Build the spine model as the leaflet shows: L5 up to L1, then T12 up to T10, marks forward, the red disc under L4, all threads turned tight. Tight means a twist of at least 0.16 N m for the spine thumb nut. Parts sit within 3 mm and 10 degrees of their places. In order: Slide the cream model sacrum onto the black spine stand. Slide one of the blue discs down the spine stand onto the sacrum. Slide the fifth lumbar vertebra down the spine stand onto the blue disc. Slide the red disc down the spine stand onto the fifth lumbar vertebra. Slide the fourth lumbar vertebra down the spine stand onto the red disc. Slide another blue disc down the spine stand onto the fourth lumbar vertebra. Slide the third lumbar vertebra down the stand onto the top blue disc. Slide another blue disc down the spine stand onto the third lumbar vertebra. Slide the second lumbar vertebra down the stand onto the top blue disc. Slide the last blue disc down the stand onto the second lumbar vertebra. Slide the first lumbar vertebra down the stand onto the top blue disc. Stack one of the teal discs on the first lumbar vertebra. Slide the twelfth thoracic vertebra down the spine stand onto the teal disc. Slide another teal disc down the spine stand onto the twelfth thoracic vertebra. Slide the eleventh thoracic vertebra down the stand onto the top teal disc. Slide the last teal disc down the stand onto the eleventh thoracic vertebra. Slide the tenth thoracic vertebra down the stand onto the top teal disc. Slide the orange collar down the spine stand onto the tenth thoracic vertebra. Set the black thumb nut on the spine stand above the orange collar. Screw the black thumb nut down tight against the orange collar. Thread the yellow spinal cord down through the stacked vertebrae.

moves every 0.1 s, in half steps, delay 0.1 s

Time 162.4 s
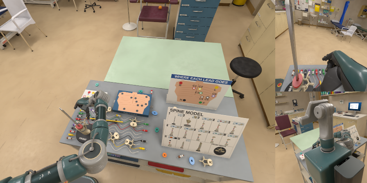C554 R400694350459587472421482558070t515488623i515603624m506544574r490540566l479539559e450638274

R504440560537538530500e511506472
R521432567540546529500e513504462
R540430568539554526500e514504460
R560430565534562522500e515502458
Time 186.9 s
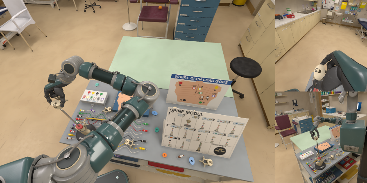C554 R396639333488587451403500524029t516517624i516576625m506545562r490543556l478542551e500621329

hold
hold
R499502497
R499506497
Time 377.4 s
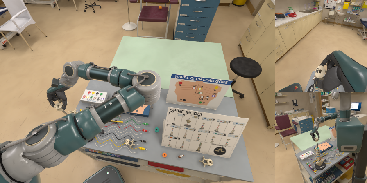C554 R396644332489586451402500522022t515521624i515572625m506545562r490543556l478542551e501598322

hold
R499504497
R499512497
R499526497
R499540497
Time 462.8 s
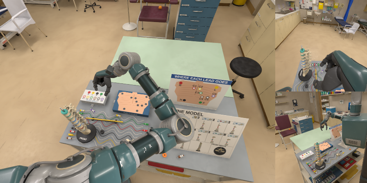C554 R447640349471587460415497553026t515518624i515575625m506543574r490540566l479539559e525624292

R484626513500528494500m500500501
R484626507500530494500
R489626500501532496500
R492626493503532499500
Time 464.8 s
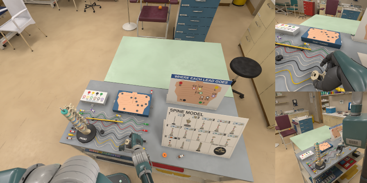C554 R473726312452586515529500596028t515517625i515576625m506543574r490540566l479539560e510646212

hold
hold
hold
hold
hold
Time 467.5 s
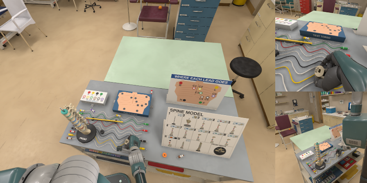C554 R468738315453587516532501595020t516522625i515571625m506543574r490540566l479539560e500656215

Rt500507498i501493498m500500499r500500499l500500499
Rt500515496i502485496m500500497r500500497l501500497
Rt501518495i503482495m500500497
R497494501t500511497i501490498m500500497r500500497l501501497
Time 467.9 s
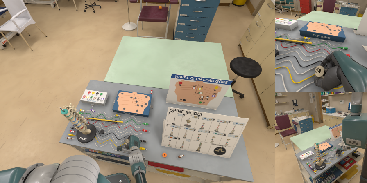C554 R468738315453587516532501595017t516524624i515570625m506543572r490540564l479539558e501656215

R497484501t500508498i501492498m500500497r500500497l501500497
R497468501m500500497r500500497l500500498
R497452503m500500497r500500497l500500498
R494434509500498500500m500500497r500500497l500500498
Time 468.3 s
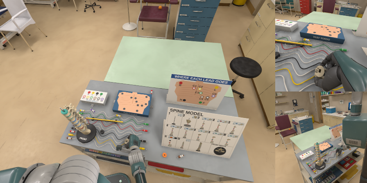C554 R468733315453587516533501595018t515524624i515570625m506543568r491540560l479539555e501654213

R491418518500494500500
R484404528500492500500i501492499m500500497r499501498l500501498
R480394535500490500500t501510498i501491498
R476386544502486501500t501512498i501488498m500501498
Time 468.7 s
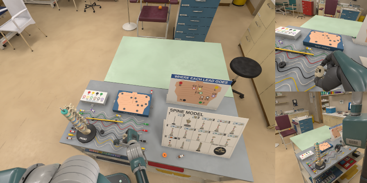C554 R466717319452587514529501596018t515524624i515570625m506543565r490540558l479540552e505651212

R472382549502484501500t502514497i502486497r500501499l500501499
R472380553500484500500t502516496i502484496m500501499
R470380553500484500500t502518495i503482495r500501499l500501499
R470380553500484500500t502520494i503480494r500501499
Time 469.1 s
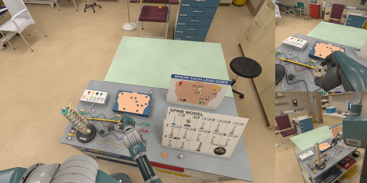C554 R461693328451587509519500598018t516525624i515570625m506545563r490541557l478541551e515647222

R468382552499484502500r500502499e558466601
R466386553499480502500i502480494
R460396557502476501500t502519495
R453418559502470501500
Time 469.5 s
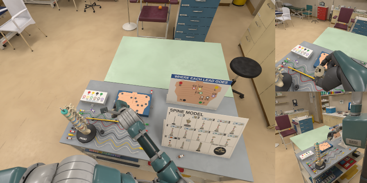C554 R455670338450587503506500600017t516525624i516570625m506545563r490543556l478542551e526641243

R448436559499464502500e528438623
R442452554499460502500e502468613
R432462546502454501500e463524602
R416468533501446503500e438554600
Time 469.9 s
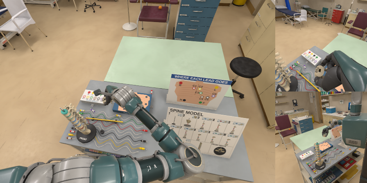C554 R445658349452587489481501598017t516525624i516570625m506545563r490543556l478542551e530632269

R400466518501436503500i502481494e426546608
R389462503502432501500t502518495e418530612
R379456484502428501500t502520494i502480494
R376452470502428501500
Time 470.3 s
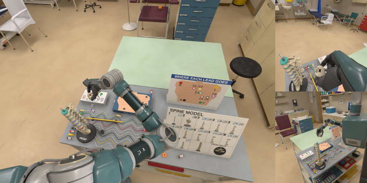C554 R426651352460587469440501580017t516525624i515569625m506545563r490543556l478542551e515641291

R379452464502432501500
R389456466500438500500t502520495
R404462470500446500500t502516496i503484496
R424470476499456502500t502514497i503487497e426478556
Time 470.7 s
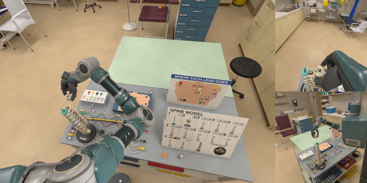C554 R403642345479587455410501544017t516525624i514569625m506545563r490543556l478542551e494641312

R447478481499470502500t501508498i501492498
R468486487500482500500
R486492492502492501500
hold
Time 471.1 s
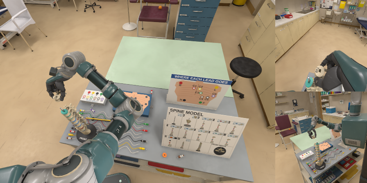C554 R394638342488586451403501525018t516524624i515570625m506545563r490543556l478542551e482638320

hold
hold
hold
R497500497
R496500494
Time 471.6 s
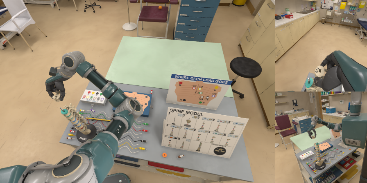C554 R394638342488587452403500525018t516524624i515570625m506545563r490543556l478542551e481638320

hold
hold
hold
R502500490
R504500484
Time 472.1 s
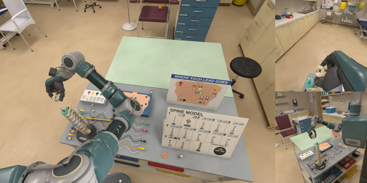C554 R394638341488587452403500525018t516524624i515570625m506545563r490543556l478542551e481638320

R509502473500502500500
R510504465500504500500
R510508465
R508508469500502500500
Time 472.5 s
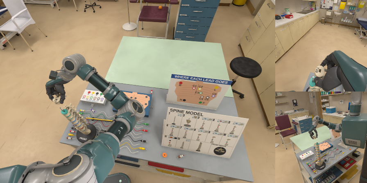C554 R395639337487587452403500526018t516524624i515570625m506545563r490543556l478542551e485639318

R506508481
R502506490
hold
hold
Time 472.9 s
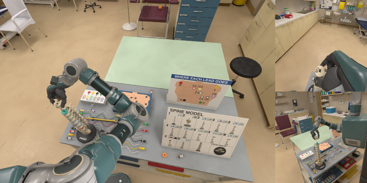C554 R397640333486587452404500527018t516524624i515570625m506545563r490543556l478542551e487641316

Rt500508499
hold
hold
R498500495
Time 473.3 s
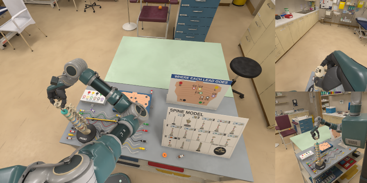C554 R397641333486586452404500527019t515524624i515570625m506545563r490543556l478542551e487641315

hold
R497504497
R497508497
R497512497
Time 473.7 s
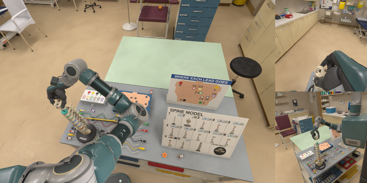C554 R397641333486587452404500527019t515524624i515570625m506545563r490543556l478542551e488641315

R499512497
R499512497
R499510497
hold
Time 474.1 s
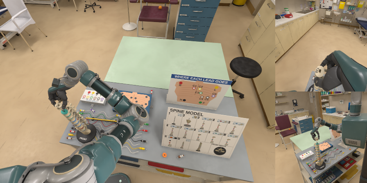C554 R397643333486586452404500527019t515524624i515570625m506545563r490543556l478542551e488642314

R499502497
hold
hold
R497504497
R497510497
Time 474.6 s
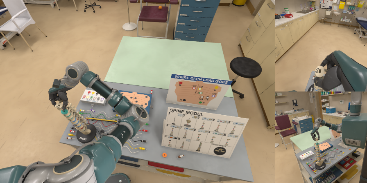C554 R397644333486586452404500527019t515524624i515570625m506545563r490543556l478542551e488642314

R499520497t500510498i502491499
R499526497t500509498i502492499
R499528497
R497528497i501491498
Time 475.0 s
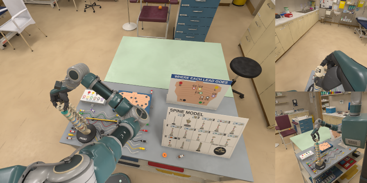C554 R397648333486586452404500527018t515524624i515570625m506545563r490543556l478542551e488644313

R499522497501502498500
R499516497i501489497
Rt501510498i501487497
Rt501512497i501484496
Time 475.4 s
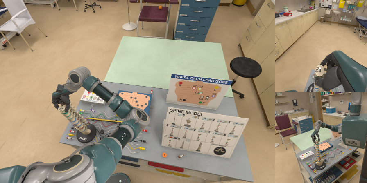C554 R397652333486587452404500528018t515525624i516571625m506545563r490543556l478542551e489645311

R501502496t501514497i502483496
Rt501516496i502481495
R499498497t501518495i503478494
hold
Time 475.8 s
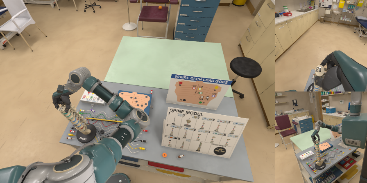C554 R397653333486587452404500528017t516526624i515571625m506545563r490543556l478542551e489646311

hold
R499500497
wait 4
Rt501517495i502480494
Rt501508498i501490498
Rt500499500i501500500
